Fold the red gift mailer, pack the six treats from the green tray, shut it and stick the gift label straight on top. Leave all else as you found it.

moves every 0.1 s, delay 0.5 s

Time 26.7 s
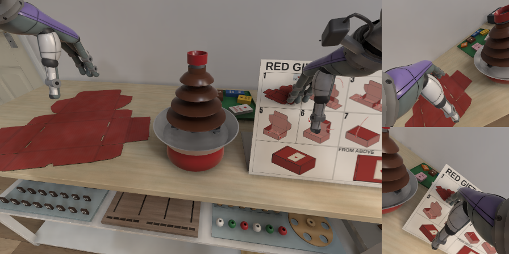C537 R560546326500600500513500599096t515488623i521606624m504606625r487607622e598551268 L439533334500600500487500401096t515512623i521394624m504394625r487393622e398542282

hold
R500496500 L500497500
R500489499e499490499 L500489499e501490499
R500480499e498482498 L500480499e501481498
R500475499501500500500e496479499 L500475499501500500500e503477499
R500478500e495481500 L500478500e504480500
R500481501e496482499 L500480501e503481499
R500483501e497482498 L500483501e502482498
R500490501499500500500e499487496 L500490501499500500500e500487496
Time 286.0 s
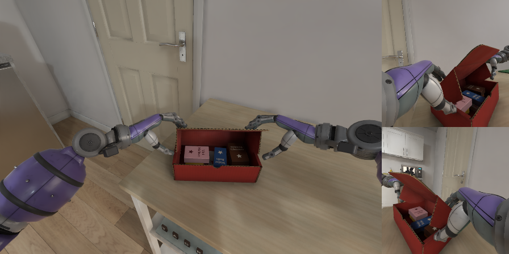C537 R549581340436576510464458583087t515498625i521600625m503600625r487596622e612560246 L489582344575566511462556426082t515501625i521405626m504403625r487405622e404584262

R495503496492499489500i499496501m500493501e497486512 L502494513502508513500
R495503495492499489500i499496501m500493502e496487512 L507498520504509513500
R494503496492500488500m500493502r501500500 L510500524505510513500
R493503496492500488500i500497501m500493502 L510501524506511513500
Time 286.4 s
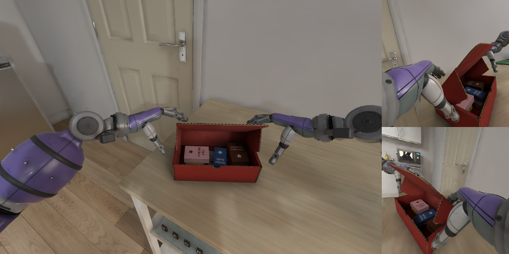C537 R549581338448586501460475588096t515488623i521610623m504612624r487607622e613553249 L487579346565576506449550430096t515511623i521395624m504394625r487393622e404578269

R492503497492500488500i501499500m500492502 L510500523506511513500
R492503497492500488500i501501500 L510500523506510514500
R492503496492500488500m501492502 L511500524506510514500
R492503496493500489500 L511501522506510513500
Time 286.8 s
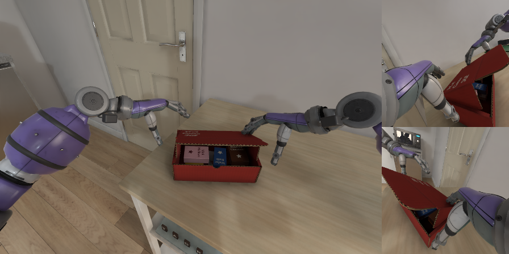C537 R548581336462592493458490590096t515487623i521607623m504610624r487607622e612548253 L487577352550586502432541438096t515512623i521394624m504394625r487393622e409571279

R485503494495504489500m501493502 L517502516507510512500
R478503492498509490500 L523504509508511510500
R474503491501511491500 L526506506509511509500
R474503491502511492500 L527506506509511509500
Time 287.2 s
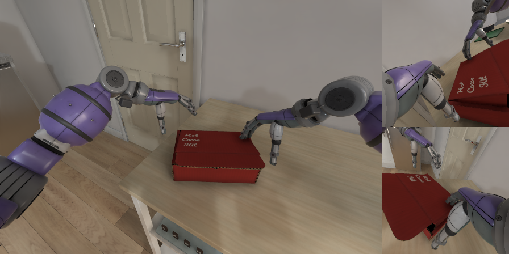C537 R546582335477596485459504591096t515488623i521604624m503608625r488607622e608544260 L490577361535594502418532452096t515512623i521394624m504394625r487393622e421563291

R477504493503510494500m501499500e486495514 L527506506509511509500
R479504494503509496500m501500500 L527506506509511509500
R481505495504508498500m501502500 L526506505508511508500
R481505495504508498500m501503500 L524508504508511508500
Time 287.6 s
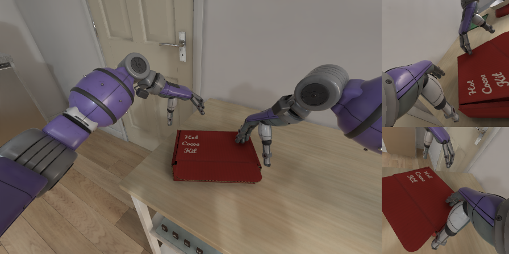C537 R542582333492597479466517592096t515488623i521606624m504604626r488607622e604541266 L495578369518598506407519468096t515512623i521394624m504394625r487393622e434555299

R482506495506507499500 L516520503506507505500
R483507495507504500500m501502500 L506534500502502502500
R489506496505502501500m501502500 L500529496
R495504498 L499513494
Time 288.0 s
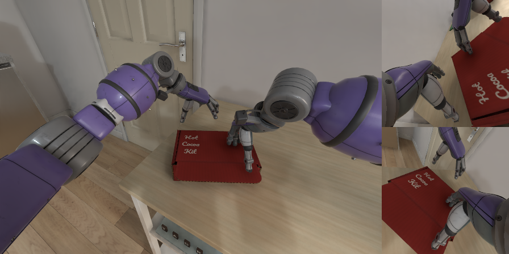C537 R532583330500599486486514598096t515488623i521606624m504602626r488607622e598539271 L508581372505598519401507489096t515512623i521394624m504394625r487393622e446551302

L499504493
Rm501500499 L500504494
L500503496
hold
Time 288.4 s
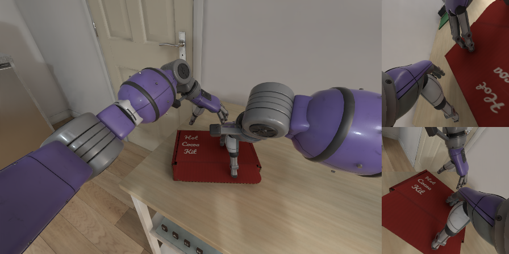C537 R526585329501600495496505600096t515488623i521606624m504605626r488607622e594541274 L515588374500597526400500500096t515512623i521394624m504394625r487393622e454551302

Rt501500500
hold
Rm500499501
hold
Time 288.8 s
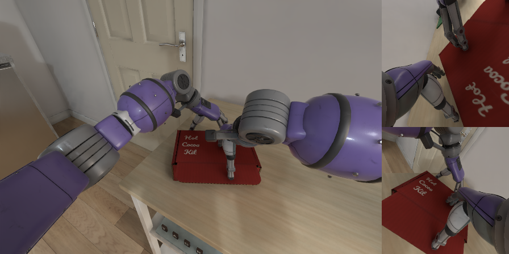C537 R524586329500600498497502600096t515488623i521606624m504607626r488607622e594542274 L515594371500597526400500500096t515512623i521394624m504394625r487393622e451556301

R499503498503500500500 L500500499e496498501
R498507494510500500500 L499500497500501500500
R498509492515501500500 L498500497
R499509494516501500500e507511492
R500510497515500500500t501500500m499500500
R500511499515500501500 Li501500500
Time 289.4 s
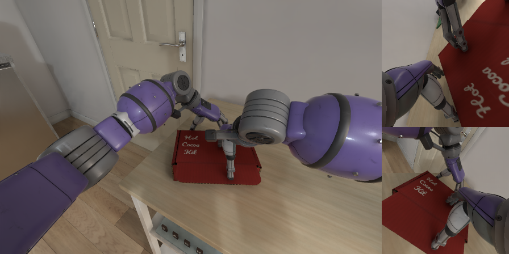C537 R524586329500600498497502600096t515488623i521606624m504607625r488607622e594542274 L515594370500597526400500500096t515512623i521394624m504394625r487393622e451556301

R501511501515500501500
R501511502515500500500t502503501
R501511503514500500500
R500510504513500501500t502503501
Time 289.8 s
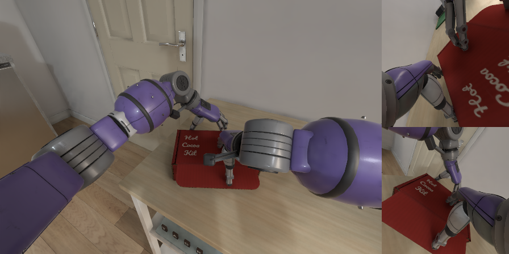C537 R523588327500599516498484599096t514488623i521606624m505606626r488607622e596546272 L514594369500597526400500501096t515512623i520394624m504394625r487393622e449556301

R500507505510500500500
Rt503505501
R501504501500500500500e499498501
R501502495496500500500t503508502
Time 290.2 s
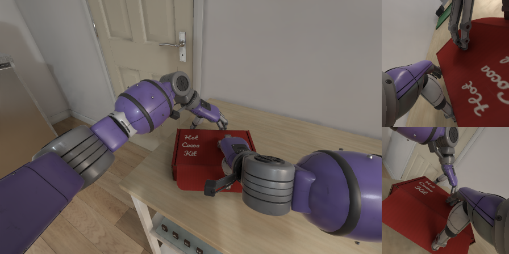C537 R523591328499594534498466594096t514487622i521606624m504606626r488607622e598552269 L514594369500597526400500501096t515512623i521394624m504394625r487393622e449556301

R500499491493500500500t503506502
R499496489491500500500
R499496486494501500500t502501500
R499499482499501500500
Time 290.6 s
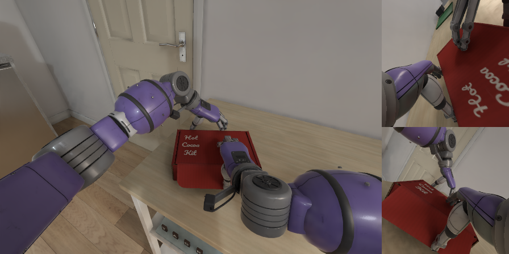C537 R523592329499588547497453588096t514485622i521606624m504606626r488607622e598556267 L514594370500597526400500501096t515512623i521394624m504394625r487393622e449556301

R500501487t500499499
R501503498502501500500t498497500 Li501501500
R501503505t498496500 Li500502500
R501502504500501500500t498497500m500499500 Li500503500
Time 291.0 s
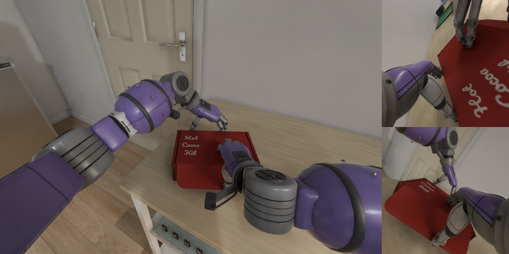C537 R523592324499593537497463593096t516492624i521606624m504606626r488607622e599553268 L514594369500597526400500501096t515512623i521394624m504394625r487393622e449556301

Li500503501
Li501505502
Li501506502
Rm500499500 Li501504501
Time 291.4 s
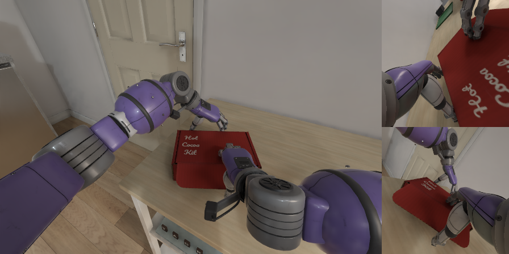C537 R523592320499593537498463593096t517492623i521606624m504607625r488607622e599554267 L514594369500597526400500501096t515512623i521395624m504394625r487393622e449556301

R500501502499500500500 Li501503500
R500498506496500500500e498493504 Li501502500
R500496509494501500500e497489507
R500498509498501500500 Li500501501
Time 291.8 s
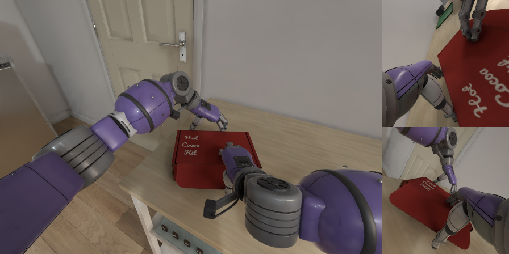C537 R523592321499593538499462593096t515488623i521606624m504607625r488607622e599554267 L514594369500597526400500501096t515512623i521399625m504394625r487393622e449556301

R500499507502500500500 Li500502501
R500496507
R501492508502500500500t501506502m500500501
R501489510t501508503
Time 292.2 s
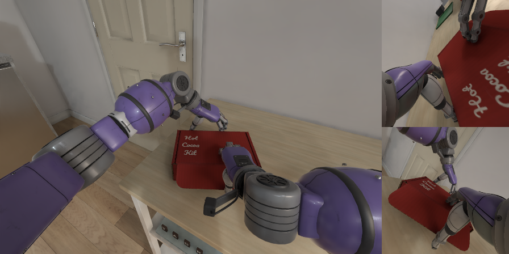C537 R523592321500593537499463593096t515488623i521606624m504606625r488607622e599553268 L514594369500597526400500501096t515512623i521403626m504394625r487393622e449556301

R501488511t501509503 Lt501501500i502501500
R500489512498500500500t500511504
R500490512497500500500t500513504
R501491512497500500500t500514505
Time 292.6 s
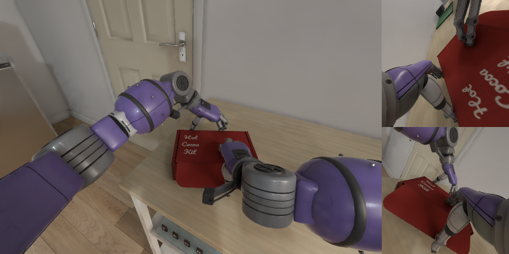C537 R523591325500594535500465594096t515483621i521606624m504606625r488607622e598552269 L514594370500597526400500500096t515512623i520404626m504394625r487393622e449556301

R501492511497500500500t500516505 Li503500500
R501496508t500516505m499499500 Lt502499500
Rm499498500
Rt500513504 Lt502499500
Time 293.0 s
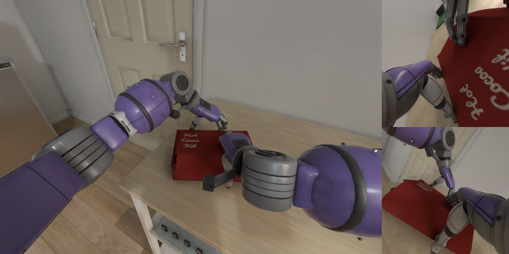C537 R523586328500594534499466594096t515481621i521606624m504607626r488607622e597549270 L514594370500597526400500500096t514513623i519405626m504394625r487393622e449556301

hold
Rt501512503i499498500 Li503500501
R500500503t500511503i499492503r500497500 Li503501501
R500498509497500500500t500511503i500489504m500495501r500492500
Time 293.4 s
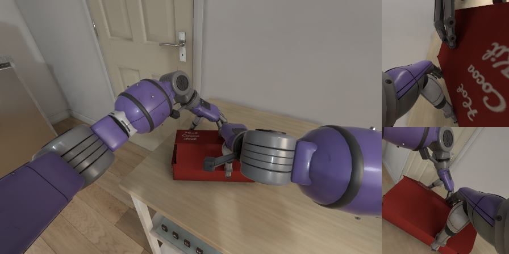C537 R523583331500595530499470595096t515486622i521607624m504608625r488607622e597546271 L514594370500597526400500500096t515513623i520405626m504394625r487393622e449556301

R501496515495500500500t500509502i500490503r500492500e497490505 Lt501501499i504502500
R501497516i500492502m501497501r500498500 Li504501500
R501499514t500511503i500496501r500499500 Lt501500499i504500500
R501500510 Lt499500500
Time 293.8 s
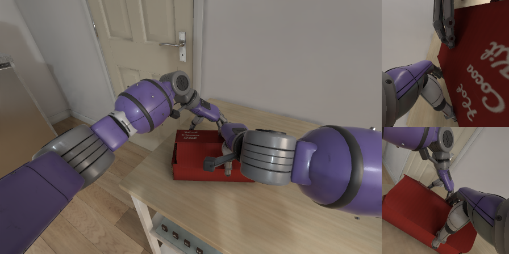C537 R523583332500595531499469595096t515489623i521607623m504608625r488607622e597547271 L514594370500597526400500500096t515511623i520405626m504394625r487393622e449556301

R501500508501500500500 Lt499500501
R500500503505500500500t499506501r500499500 Li502500500
R500499499509500500500i500496501 Lt500500501
R501499497510500500500t500507502m500499500r500499500
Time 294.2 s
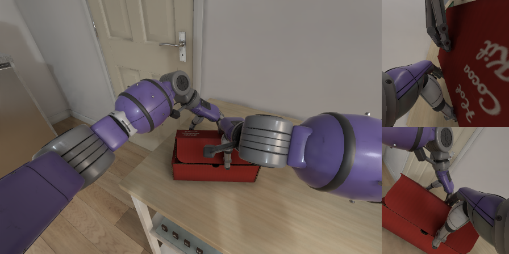C537 R523582336500596528499472596096t515490623i521601626m504604626r488599622e596544273 L514594370500597526400500500096t516512622i521405627m504394625r487393622e449556301

R501499497510500500500t500508502i500496501m500498500r500498500
R500499498507500500500t500509502i500496500 Li501500500
R500500499t500510502m500498500r500498500
Rt500509501i500498500r500498500
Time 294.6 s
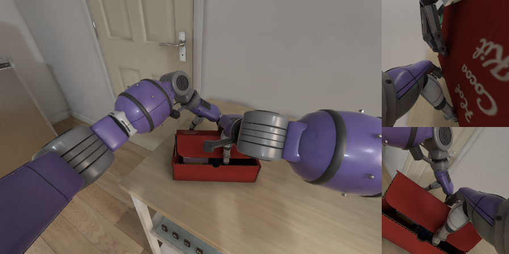C537 R524582339500596528499472596092t515495625i521599626m504604626r488599622e595545273 L514594370500597526400500500096t515512623i522404627m504394625r487393622e449556301

R500500500500500500500t500509501i500498500m500498500 L500500500500500500500
hold
Ri500496500 Li501500500
Ri500495500m500499500r500499500
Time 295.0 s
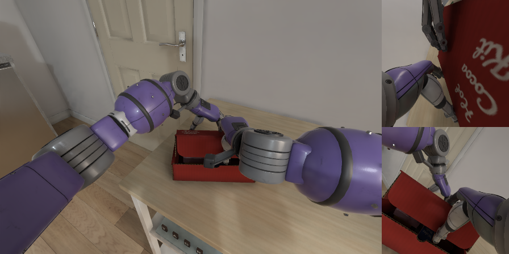C537 R524581338500591542499458591085t515498626i521594627m504602626r488597622e597548271 L514594370500597526400500500096t515512623i521405626m504394625r487393622e449556301

Rt500506500
Rm500499500r500498500 Li500499500
R499500499501500500500t500507500m500498500 L500500499
R499500498503500500500i500494501r500498500 L501501498500502500500
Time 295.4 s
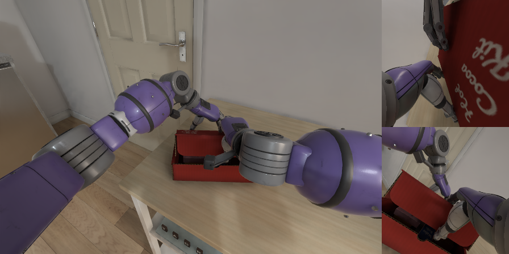C537 R524581338500591542499458591079t515503627i521593627m504600626r488595622e597548271 L514594370500597525400500500096t515512623i522404626m504394625r487393622e449556301

Rt501507500m500498500 L501501497
Ri500493500
Rr500499500 Li501499500
Rt500507500i500494500m500499500r500498500 L500501500
Rt500508500i500493500m500498500
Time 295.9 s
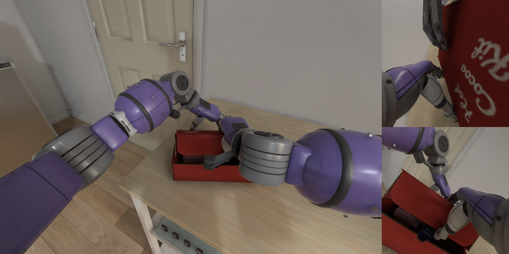C537 R524581338500591542499458591077t515504626i521593626m504599626r488594621e597548271 L514594370500597526400500500096t515512623i521404626m504394625r487393622e449556301

Rr500498500 Li501499500
R499499499498499500500i500492500m500498499r500498500
R498498498496499500500i500491500m500498499r500498500
R498500500491499500500t500507499r500498500 Li500499499
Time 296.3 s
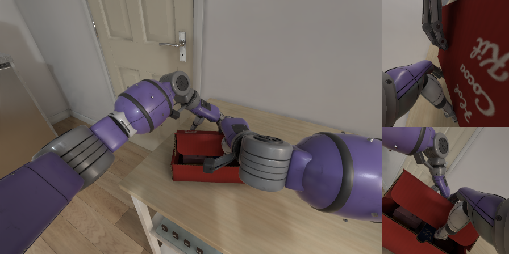C537 R523581337500590544499456590074t515505626i521591626m504597626r488592621e597549271 L515594369501597525400500501096t515512623i521404626m504394625r487393622e449556301

R498503503485500500500t500508499i500490500m500498500r500498500 L500500500501500500500i500497499
R499507504485500500500t500510499r500498500 Li500493498
R500510502489500500500t500509500i501492501 Li500493499
R500509501493500500500t500503500i501497500
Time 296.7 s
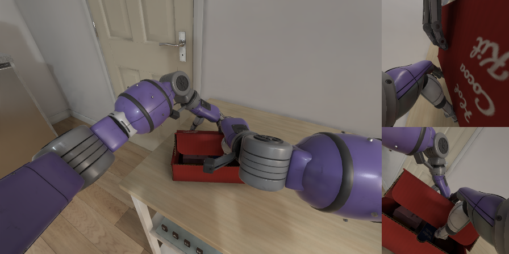C537 R523581337500590544499456590071t515507626i521591626m504595626r488590621e597548271 L514594369501597525400500501096t515512623i521402626m504394625r487393622e449556301

R500509500494499499500r500499500
R500509500494499499500t500501500i501499500
R500509499494500499500t499502500i501500501 Li500498499
R500508498492500500500t499502500i501500501m500501500e497496503
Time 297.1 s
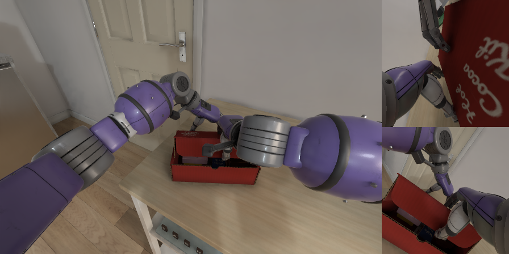C537 R523582338499596529499471596067t515508625i520587625m504593625r488588621e595546273 L515594369501596526400500501096t515512623i521399625m504394625r487393622e449556301

R500507497490500500500t500503500i500499500e496493504 Li500497499
R500505498491500499500t500504500
Rt500507500i500496500m500498500 Li501495498
Rt500510500i500494500r499499500 Li501498499
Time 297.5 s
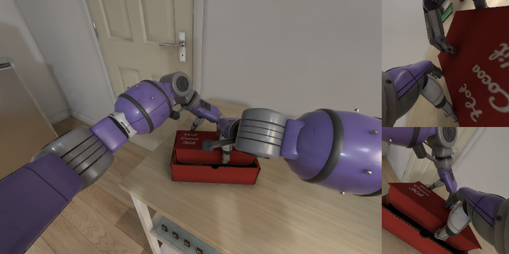C537 R523584337499598521498479598070t515505625i520587625m504592625r488587621e594545274 L515594369501596526400500501096t515512623i521396625m504394625r487393622e449556301

Rt500508501i500495501 L500500500i501500500
Rt500506501i500496501 Li500499500
R501501500495501500500m500498501
R501497499491501500500t500507500i501495500 Li500497499
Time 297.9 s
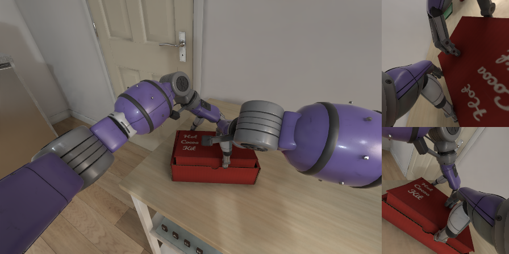C537 R522586335500599512498488599077t515501624i521591625m504595625r488587621e593543275 L515594369500597526400500501096t515512623i521395624m504394625r487393622e449556301

R500495499490501500500t500511500i500493500m500496500r500499500
R500494499490501500500t500515500i500491500m500494500r500498500
R500497499489501500500t500511500i500494500m500496500
R500503500488501500500t500507500i500495500m500497500 Li500501500
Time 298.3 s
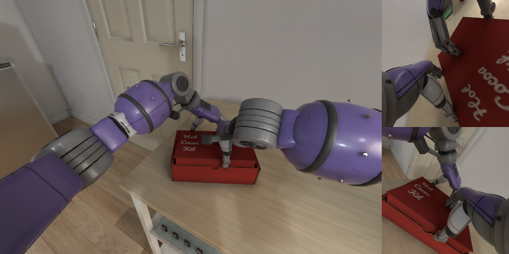C537 R522586335500599510498490599077t515501624i520591625m504595625r487586621e593543275 L515594369501597526400500501096t515512623i521395625m504394625r487393622e449556301

R500508500491500500500t500504500
R500509500t500493500i500503500m500497500r500503500
R500510499t500489500i500509500m500501501r500508500
R500509499m500502501
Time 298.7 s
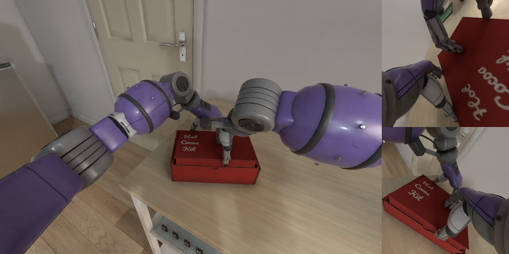C537 R522583334500600496499504600065t515508625i521586625m504591625r487585621e591541277 L514594369500597526400500501096t515512623i521393624m504394625r487393622e449556301

R501506499
Ri500504500m499502501
Rm499502501
R500500501500500500500i500504500m499503501
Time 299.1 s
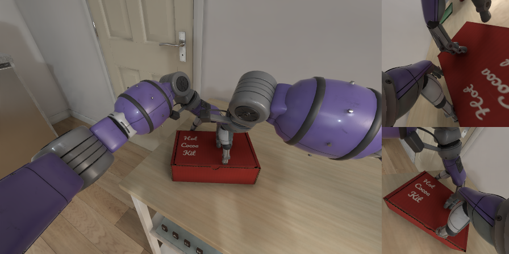C537 R522585334500599487500513599063t515510625i521585625m504590625r487586621e589541278 L515594369501597526400500501096t515512623i521394624m504394625r487393622e449556300

hold
hold
Ri500499500
hold
R500503500499500500500
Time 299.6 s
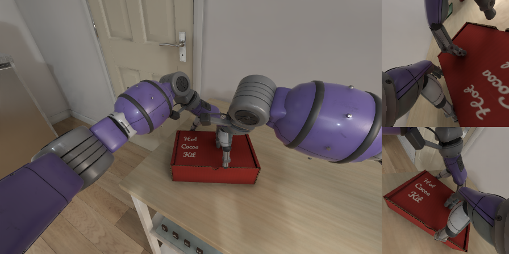C537 R522586334500599487500513599073t515502625i521590626m504591625r487592621e589541278 L515594369501596526400500501096t515512623i521394624m504394625r487393622e449556301

R501506499498500500500m500503500 L500500501
R501508498
R501508498498501499500m500503500
Ri500499500
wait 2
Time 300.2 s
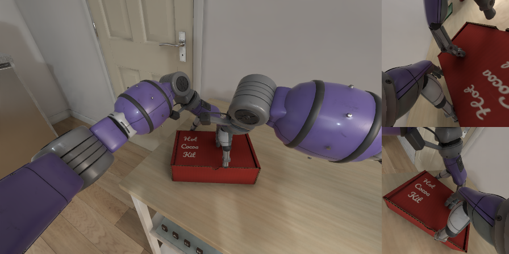C537 R522586334500599487500512599074t515502625i521592626m504591626r487592621e589541278 L515594369501597526400500501096t515512623i521394624m504394625r487393622e449556301

Ri500498500m500502501
hold
L500501501
hold
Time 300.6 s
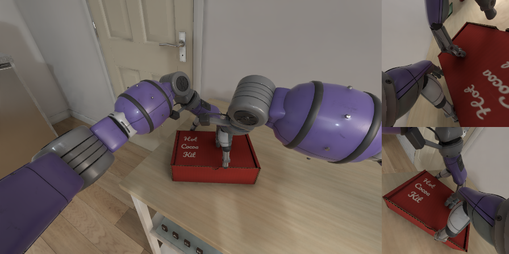C537 R522586334500599488500512599075t515502625i521593625m504592625r487592621e589542279 L514594369501596526400500501096t515512623i521394624m504394625r487393622e449556301

Ri500497501m500502501 L500501501
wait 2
R501493499m500502501 L500482505t500498500i500506501m500503500r500502500
R503478498498500500500 L500464510t500493501i500513501m500509500r500508500
R514464495502500500500i499500500m500499501 L500455511t499488501i500516501m500513500r500511500
R526461489505501500500i500501500m500498500 L496459509499499500500t499485501i500514501m500513501r500511500
R533461487507501500500m500498499e529481478 L479471500498496499500t500487500i500513500m500513500r500511500
R535461487507501499500e531481474 L458483492496492498500t500488500i500512500m500512500r500511500
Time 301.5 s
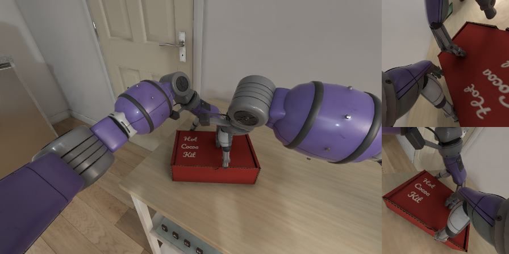C537 R522586334500599488500512599075t515502625i521592626m504592625r487592621e589542278 L514594370501596526400500501096t515512623i521394624m504394625r487393622e449556301

R535463487507501499500e529485472 L447491486495490497500t500488500i500511500m500512500r500511500
R536464486508501500500e528488469 L447491484495489497500t500488500i500511500m500512500r500512500
R538465486508501500500i500501499 L449492482496489497500t500490500i500505500m500512500r500512500
R537466486508501499500 L450492481496489497500t500492500i500504500m500505500r500511500e451506482
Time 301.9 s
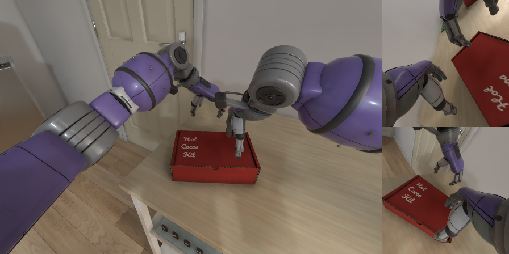C537 R530572331500600492501508600074t515502625i521591626m504592626r487592621e594536275 L513576374501597525400501500072t515497625i521413626m504408625r487406622e453545303

R537467485508501499500 L449493481495489497500t500498500m500504500r500505500
R539467485508502499500 L449493480495488497500t500497500r500503500
R540469485508502500500 L450493478496488498500t500498499i500503499
R539470485509501500500 L451493477497488498500t500498500i500501500
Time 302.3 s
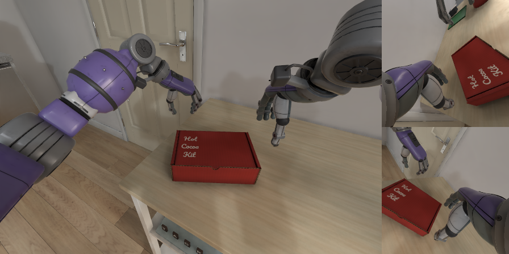C537 R546555325500600505503495600074t515502625i521591626m504592625r487592621e607529263 L491571367501598520401504485042t515483624i521428625m504424625r487421622e433549300

R541469484509501499500 L451494475496488498500
R540470484508501499500 L452494475496488498500i500499500
R541470485509502499500 L452494474497487498500
R541471485509502500500 L453494473498487498500e463484458
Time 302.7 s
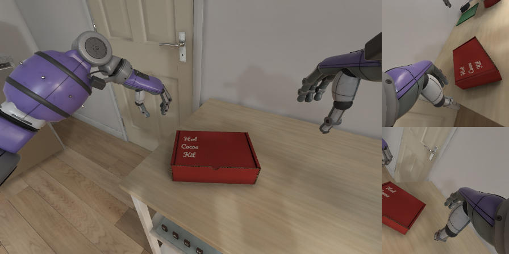C537 R563541319502598517505483598075t515502625i521592625m504592625r487592621e617526247 L470567359503599515406507468033t515478625i521430625m504430625r487428622e413552291

R542471484509502500500 L453495472497487498500
R538474485509501499500 L454495471497487498500
R524484491506501499500 L454496470498486498500
R508495497 L456495469498487499500
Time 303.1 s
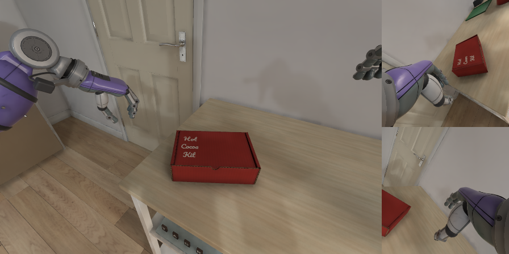C537 R580528313503595530506470595075t515502625i521592625m504592625r487592621e623526230 L449565348503599511413508451031t515476624i521431625m504430625r487429622e395552278

L457495469498487499500e489433440
L458496468499486499500e500437443
L457496466499486499500
L456496465499485499500
